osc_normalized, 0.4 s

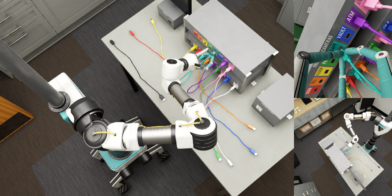R 683 -124 179, 84 -2 -54, -54 1 -84, 6, tips 0 -4 197, 11 5 198, -11 5 198. Base. Camera 144 -611 1428, 11 38 -92, 79 -60 -15

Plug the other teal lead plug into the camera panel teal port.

[0.055, -0.009, 0.008, 0.000, 0.000, 0.000, 0.81, 0.000, -0.007, 0.007, 0.000, 0.000, 0.000, 0.006, 0.001, 0.000, 0.000, 0.000, 0.000]
